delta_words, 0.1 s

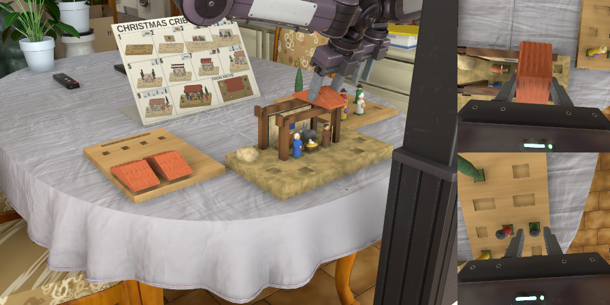R 381 389 1363, -15 97 21, 82 0 57, 35. L 209 333 1048, -22 92 31, 82 0 57, 57. Base. Camera 1252, -1 42 91, 100 2 0

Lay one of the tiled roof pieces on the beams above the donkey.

R right 0 L left 1 down 1 tipaway 0 open 15 B500500500
